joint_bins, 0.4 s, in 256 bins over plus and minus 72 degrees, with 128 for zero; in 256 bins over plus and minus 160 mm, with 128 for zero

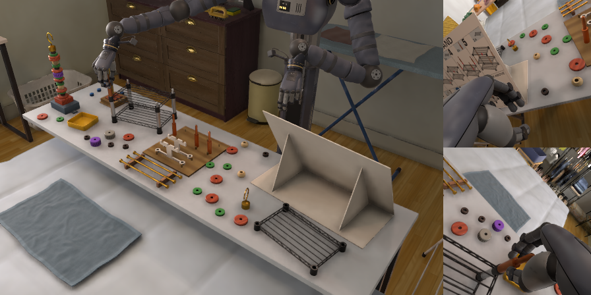R joints 47 51 -27 43 75 -55 -36, 624 -583 184, 2 0 -100, 99 10 2, 10, tips 15 34 124, 24 59 125, 6 59 125, -10 43 56, -22 42 51. L joints 19 29 -49 129 1 -100 63, 420 120 176, 0 0 -100, -99 -17 0, 28, tips 15 -25 124, 24 -68 125, 6 -68 125, -10 -40 66, -21 -39 60. Torso joints 817. Base. Camera 1816 621 982, -72 -40 -57, -49 87 0

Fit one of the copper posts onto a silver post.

128 127 128 126 128 128 127 0 129 133 126 128 127 128 127 126 128 128 128 127 128 129 127 128 128 128 128 128 128 128 74 128 128 128 128 128 128 128 128 128 128 128 128 128 128 128 128 128 128 128
